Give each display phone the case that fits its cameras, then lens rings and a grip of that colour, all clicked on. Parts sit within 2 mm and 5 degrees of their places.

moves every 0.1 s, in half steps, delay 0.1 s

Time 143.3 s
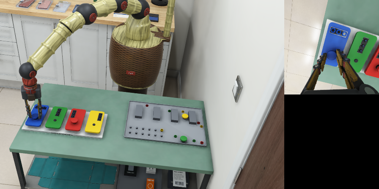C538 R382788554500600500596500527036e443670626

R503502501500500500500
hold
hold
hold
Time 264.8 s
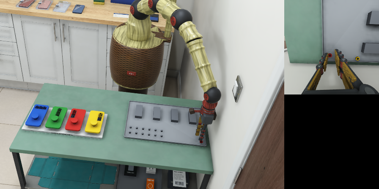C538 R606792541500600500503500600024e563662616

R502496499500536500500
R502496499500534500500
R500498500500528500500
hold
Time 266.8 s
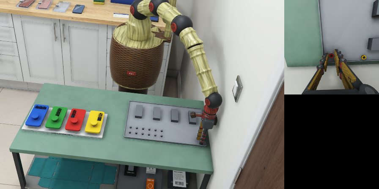C538 R608799539500600500507500600020e565669615

hold
hold
R499496503
hold
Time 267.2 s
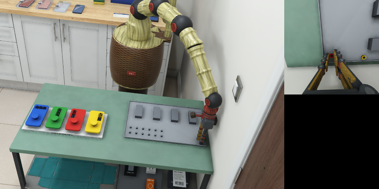C538 R608799539500600500506500600016e565669615

hold
hold
R499480503
R497460503
R485428505499502498500
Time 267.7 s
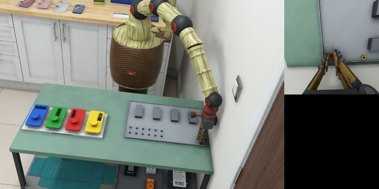C538 R608798539500600500506500600015e565669615

R468410506500508500500
R440412509500516500500
R412436514503524501500
R392466516502530499500
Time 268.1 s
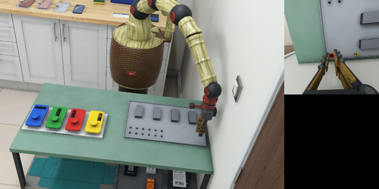C538 R602783540500600499512501599015e560654618

R387486515500532500500
R386496518501532502500
R386496518501532502500
R386496518501532502500
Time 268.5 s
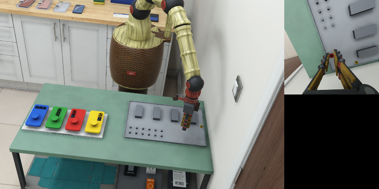C538 R580779543501600500534500594015e548643619

R386496518500530500500
R386496518501530502500
R386496518501532502500
R386496518501532502500
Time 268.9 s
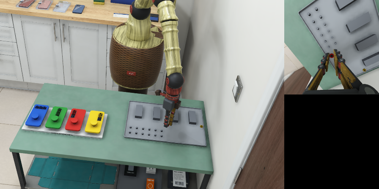C538 R556779546501600500554500584015e535636621

R386496518500532500500
R385496516500532500500
R386498518501532502500
R385496516501530502500
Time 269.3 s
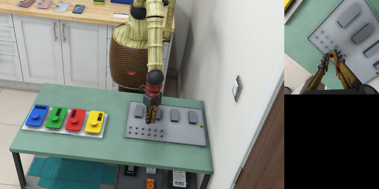C538 R532779549501600500572500569015e523632622

R386496518501530502500
R386496518500532500500
R387498520501532502500
R386498518501532502500
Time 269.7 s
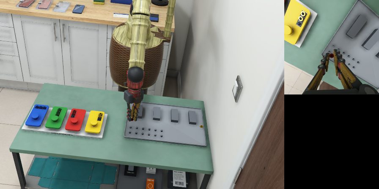C538 R509779553501600500586499551015e510630623

R387496515501532502500
R385496516500532500500
R386496518501530502500
R386496518501530502500
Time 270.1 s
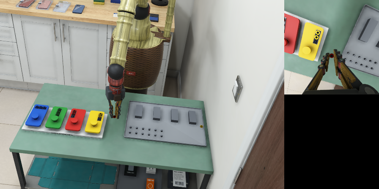C538 R485779556501600500595499530015e497630625

R388496517499532503500
R388498517498532501500
R386498518501532502500
R385500516501530502500
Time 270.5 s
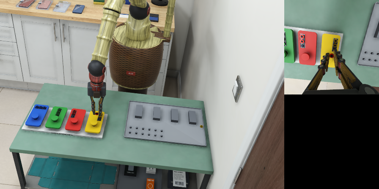C538 R462779559501600500600499508015e484632627

R390506517501530502500
R400518515501528502500
R414526515499526503500
R444528510499516503500
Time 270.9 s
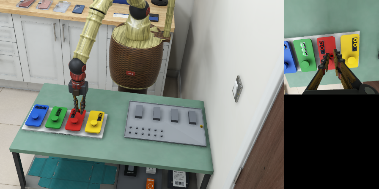C538 R438781562501600500599499486015e472636628

R474524504499508503500
R496512501
hold
hold
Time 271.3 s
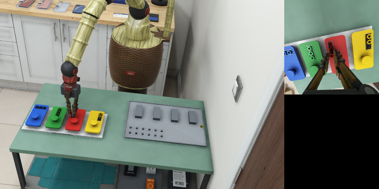C538 R430787563500600500598500478015e467641628

hold
hold
hold
R504498501
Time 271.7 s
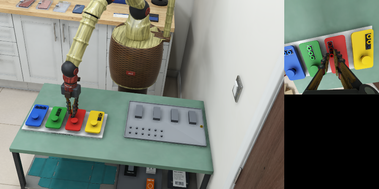C538 R430787563500600500598500478015e467641628

R506496500
hold
hold
hold
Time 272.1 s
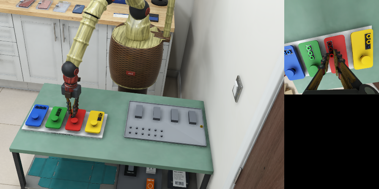C538 R431787563500600500598500478015e467641628

R503508501500502500500
R503518501500504500500
R503520501
R503514501
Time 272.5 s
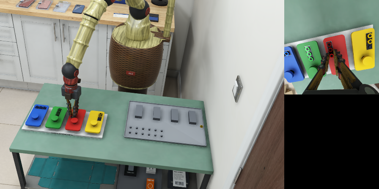C538 R431789563500600500597500476015e467643627

R503514503
R504516505
hold
R503516503
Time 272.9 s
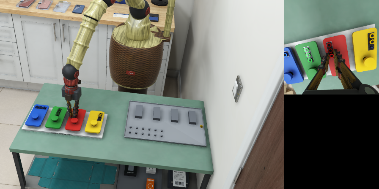C538 R431791563499600499597500476015e466645626

hold
hold
R503508503
R503502501499500498510
R503502501499500498507
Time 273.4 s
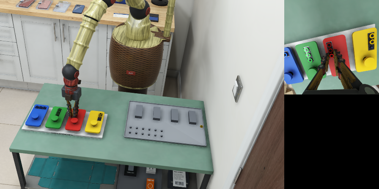C538 R431791563499600500597500476015e466645626

R503502501500500500500
hold
R503498503
R503484503
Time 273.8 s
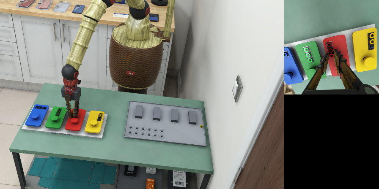C538 R431791563500600500597500476022e466645626

R507466502500498500500
R524446503500488500500
R544438507500478500540
R564454509500470500540
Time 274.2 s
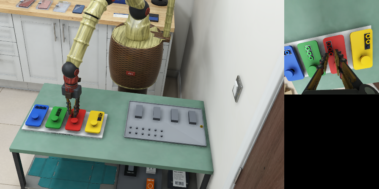C538 R432786563500600500598500480022e468640628

R574476508500464500540
R578492508500460500540
R578494506500460500540
R576496507500460500540
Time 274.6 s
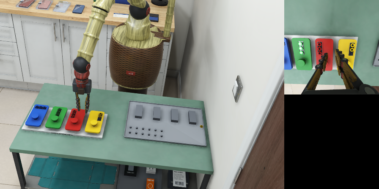C538 R447780565500600500600500504031e477632630

R578496508500460500536
R578498508501460497500
R576496507501460497500
R576498507500460500500
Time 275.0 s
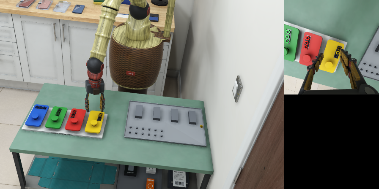C538 R463779566500600500594500533066e485629630

R576496509500460500500
R578496508499462498500
R576496507499462498500
R576498507500460500500
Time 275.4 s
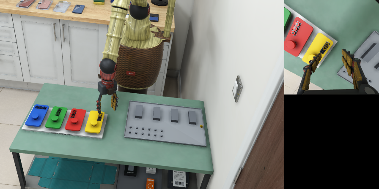C538 R481779567500600500579500561075e496626630

R575498510500460500500
R575498510499460498500
R574496508499460498500
R576496507501460497500
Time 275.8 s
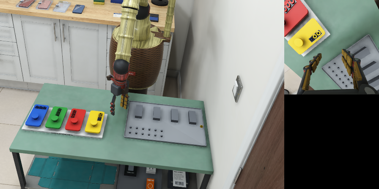C538 R497779568499600500558501582075e505625630

R576498507502462499500
R576498507500462500500
R575496510499460498500
R574494508499460498500
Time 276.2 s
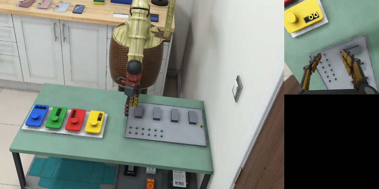C538 R511780569499600500536500593075e512624630

R574496508499460498500
R574498508499460498500
R574498508499460498500
R574496508500462500500
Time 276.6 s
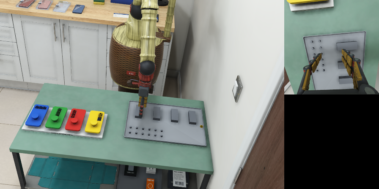C538 R529780571500600500504500600075e523624631

R574496508500462500500
R574496508499460498500
R574496508501460497500
R575496510501460497500
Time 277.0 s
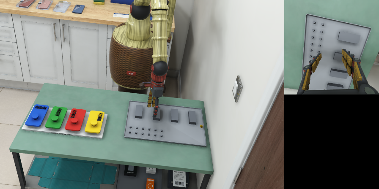C538 R543779572499600500479500598075e529624632

R575496510499460498500
R575498510499462498500
R574496508500462500500
R574496508500460500500
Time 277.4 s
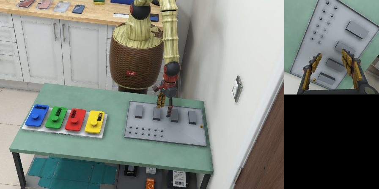C538 R559779573500600500452500588075e538626633

R574496508499460498500
R574496508499460498500
R574496508499462498500
R575500510499460498500
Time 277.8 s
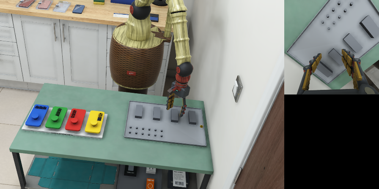C538 R574779574499600500429500570075e547627634

R575504510499460498500
R574508508500460500500
R574512508500462500500
R570526507499464498500
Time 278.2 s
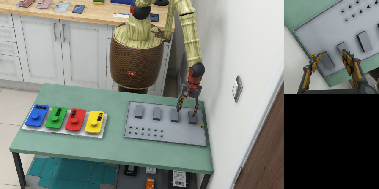C538 R590781575499600500412500547075e556631635

R561538508501468497500
R538542507501478497500
R516532503499490498500
R501516504
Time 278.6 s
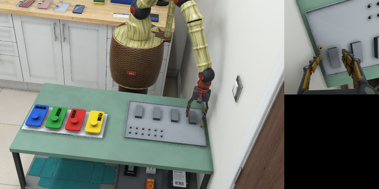C538 R603788576499600501403499525075e564639633

hold
hold
hold
hold
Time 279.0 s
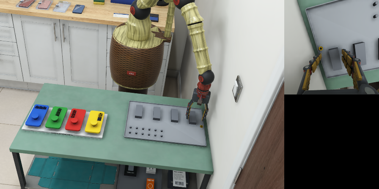C538 R604791576500600500403500524075e564641633

R496496501
hold
hold
R497496503
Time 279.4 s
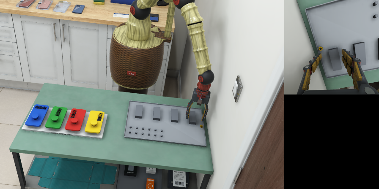C538 R603791576500600500403500525075e564641632

hold
hold
R498516501
R498534501
R497538503
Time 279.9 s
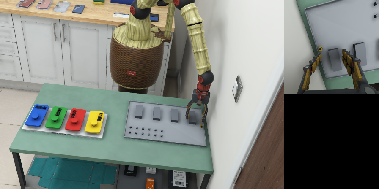C538 R603795576500600500403500525075e565643631

R499524503
R499510503
R497502503
hold
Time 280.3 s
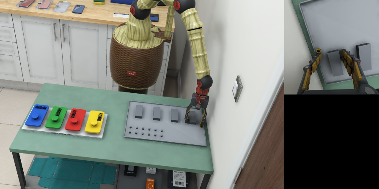C538 R603799576500600500403500525075e566646630

hold
hold
R498498494
R496496487
R493496483
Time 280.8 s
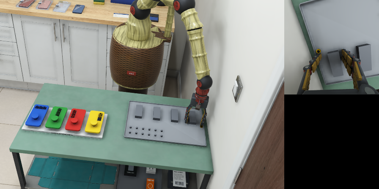C538 R603799575500600500403500525075e565647629

R493496485
R493498485
R495496485
R495496485
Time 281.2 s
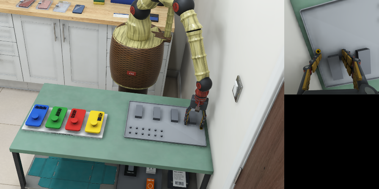C538 R602799572500600500403500525075e565648628

R495494485
R493494483
R493496483
R493496485
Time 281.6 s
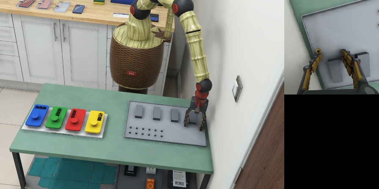C538 R601799567500600500403500525075e563649626

R495496485
R495496485
R493496485
R494496483
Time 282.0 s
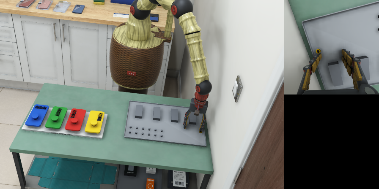C538 R600799564500600500403500525075e563651624

R495496485
R495496491
hold
hold
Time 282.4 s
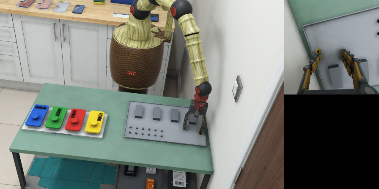C538 R599799561500600500403500525075e562652623

hold
R499488504
R499480504
R499468504
R499462504500504500460
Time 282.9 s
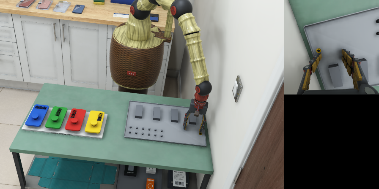C538 R599797562500600500403500525075e562650624

R504466499500516500460
R507478496500530500460
R509490495500538500500
R510494493500540500460
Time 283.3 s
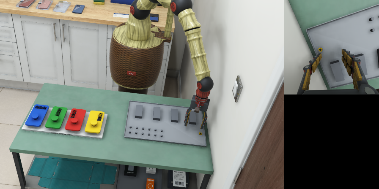C538 R600791561500600500408500539070e562647625

R508496493500540500460
R509496495500540500466
R511494494500540500500
R510494493499540498500
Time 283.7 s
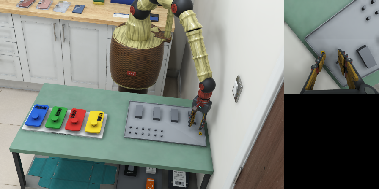C538 R603791559500600500423500564036e563649624

R508496493499540498500
R509498495500540500500
R509496495500540500500
R511496494500540500500
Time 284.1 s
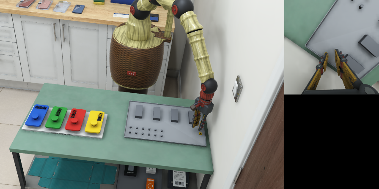C538 R605791558500600500442500581024e564650624

R508494493500540500500
R509496495500540500500
R510496493497540499500
R509498495498540501500
